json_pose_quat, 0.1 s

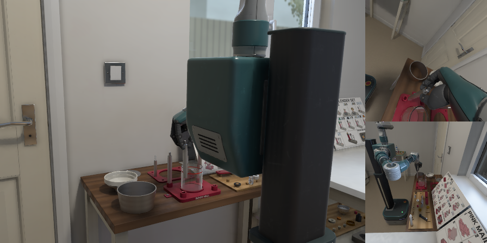R 391 -46 193, 1 0 -100, 25 97 0, 7, tips 15 34 124, 25 55 126, 6 56 125, -10 43 56, -22 41 51. Base. Camera -461 449 445, 86 -49 -18, -49 -87 2
{"arm": {"position": [0.391, -0.046, 0.193], "rotation": [0.004, 0.128, 0.992, -0.002], "gripper": 0.007, "thumb": [0.015, 0.034, 0.124], "index": [0.025, 0.055, 0.126], "middle": [0.006, 0.056, 0.125], "ring": [-0.010, 0.043, 0.056], "little": [-0.022, 0.041, 0.051]}, "base": [0.000, 0.000, 0.000]}

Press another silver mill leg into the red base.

{"arm": {"position": [0.390, -0.043, 0.159], "rotation": [0.005, 0.128, 0.992, 0.000], "gripper": 0.000, "thumb": [0.019, 0.049, 0.119], "index": [0.021, 0.043, 0.121], "middle": [0.006, 0.052, 0.124], "ring": [-0.010, 0.042, 0.056], "little": [-0.021, 0.041, 0.052]}}
